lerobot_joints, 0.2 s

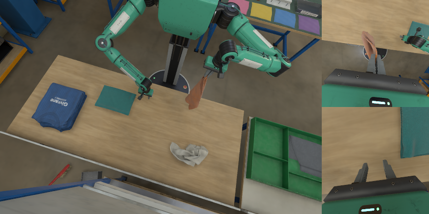R joints 59 32 -104 95 58 -65 74, 482 -129 890, 0 0 -100, 0 -100 0, 43. L joints 82 55 -61 125 102 -104 72, 451 225 1352, 0 -12 -99, 1 -99 12, 3. Torso joints 890. Base. Camera 1034 64 2123, -38 -4 -93, -28 96 8
{"right_j1.pos": 59.4, "right_j2.pos": 31.6, "right_j3.pos": -103.9, "right_j4.pos": 94.9, "right_j5.pos": 58.3, "right_j6.pos": -64.6, "right_j7.pos": 74.0, "right_grip.pos": 39, "left_j1.pos": 82.4, "left_j2.pos": 55.2, "left_j3.pos": -61.5, "left_j4.pos": 125.2, "left_j5.pos": 101.6, "left_j6.pos": -103.8, "left_j7.pos": 71.6, "left_grip.pos": 3, "t1.pos": 890.0, "forward.pos": 0.0, "left.pos": 0.0, "turn_left.pos": 0.0}

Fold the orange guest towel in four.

{"right_j1.pos": 59.5, "right_j2.pos": 31.6, "right_j3.pos": -104.1, "right_j4.pos": 95.0, "right_j5.pos": 58.3, "right_j6.pos": -64.4, "right_j7.pos": 74.1, "right_grip.pos": 39, "left_j1.pos": 93.7, "left_j2.pos": 48.9, "left_j3.pos": -70.7, "left_j4.pos": 123.4, "left_j5.pos": 105.0, "left_j6.pos": -103.3, "left_j7.pos": 77.5, "left_grip.pos": 5, "t1.pos": 890.3, "forward.pos": 0.0, "left.pos": 0.2, "turn_left.pos": 0.0}
